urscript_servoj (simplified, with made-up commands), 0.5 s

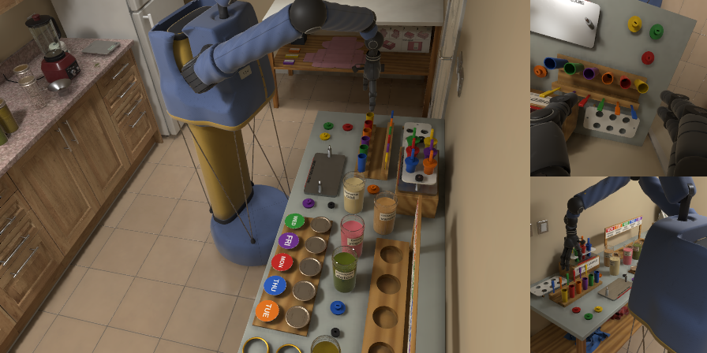R joints 123 -1 -115 103 -58 27 77, 637 197 263, -1 0 -100, -45 89 0, 138, tips 0 -81 178, 15 80 179, -15 80 179. Torso joints 698. Base. Camera 1220 -1433 1397, -44 59 -68, 85 51 -11
servoj([2.1471, -0.0117, -2.0040, 1.7970, -1.0179, 0.4757, 1.3470])
rq_move(25)
set_thumb([0.000, -0.081, 0.178])
set_index([0.015, 0.080, 0.179])
set_middle([-0.015, 0.080, 0.179])
set_torso([0.698])
set_base([0.000, 0.000, 0.0000])

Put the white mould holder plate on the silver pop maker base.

servoj([2.1285, -0.0890, -2.1096, 1.6447, -0.9451, 0.5125, 0.9020])
rq_move(14)
set_thumb([0.000, -0.085, 0.177])
set_index([0.015, 0.082, 0.179])
set_middle([-0.015, 0.082, 0.179])
set_base([0.000, 0.000, 0.0001])
